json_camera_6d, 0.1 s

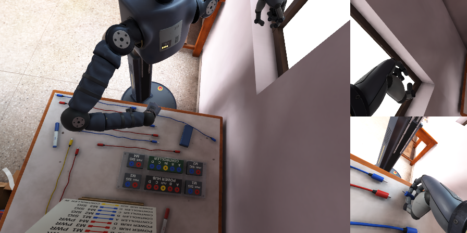R -149 -18 1107, -16 35 92, 28 -88 38, 1, tips 17 36 105, 19 58 107, 6 45 63, -10 43 56, -22 42 51. L 335 -326 676, 17 69 71, -62 -49 62, 12, tips 17 -28 106, 17 -66 108, 6 -43 74, -10 -40 66, -21 -39 60. Base. Camera 1044, 16 -35 -92
{"right": {"position": [-0.149, -0.018, 1.107], "rotation": [-0.947, -0.320, -0.038, 0.282, -0.881, 0.380], "gripper": 0.001, "thumb": [0.017, 0.036, 0.105], "index": [0.019, 0.058, 0.107], "middle": [0.006, 0.045, 0.063], "ring": [-0.010, 0.043, 0.056], "little": [-0.022, 0.042, 0.051]}, "left": {"position": [0.335, -0.326, 0.676], "rotation": [-0.769, 0.543, -0.338, -0.616, -0.486, 0.621], "gripper": 0.012, "thumb": [0.017, -0.028, 0.106], "index": [0.017, -0.066, 0.108], "middle": [0.006, -0.043, 0.074], "ring": [-0.010, -0.040, 0.066], "little": [-0.021, -0.039, 0.060]}, "base": [0.000, 0.000, 0.000]}

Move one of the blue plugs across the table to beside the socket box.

{"right": {"position": [-0.151, -0.016, 1.112], "rotation": [-0.948, -0.316, -0.040, 0.278, -0.882, 0.381], "gripper": 0.000, "thumb": [0.019, 0.050, 0.099], "index": [0.022, 0.042, 0.096], "middle": [0.006, 0.044, 0.063], "ring": [-0.010, 0.044, 0.056], "little": [-0.022, 0.042, 0.051]}, "left": {"position": [0.335, -0.326, 0.676], "rotation": [-0.769, 0.543, -0.338, -0.615, -0.485, 0.621], "gripper": 0.012, "thumb": [0.017, -0.028, 0.106], "index": [0.017, -0.066, 0.108], "middle": [0.006, -0.043, 0.074], "ring": [-0.010, -0.040, 0.067], "little": [-0.021, -0.039, 0.060]}, "base": [0.000, 0.000, 0.000]}
